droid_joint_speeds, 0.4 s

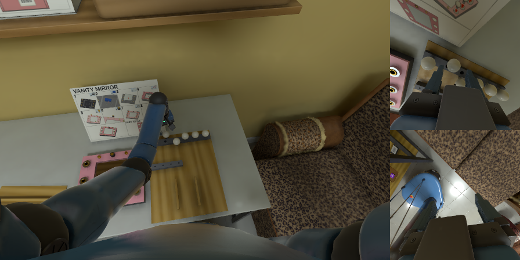R joints 99 -8 117 0 -109 -76, 31 -511 117, 0 0 -100, -40 -92 0, 94. L joints -4 28 65 0 -94 32, 603 180 94, 0 0 -100, 47 -88 0, 54. Torso joints 772. Base. Camera 100 3 884, 54 3 -84, 5 -100 0

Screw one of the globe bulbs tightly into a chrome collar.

[0.00, 0.00, 0.00, 0.00, 0.00, 0.00, 0.00, 0.02, 0.00, -0.12, 0.00, 0.13, -0.02, 0.43, 0.000, 0.000, 0.000, 0.000]
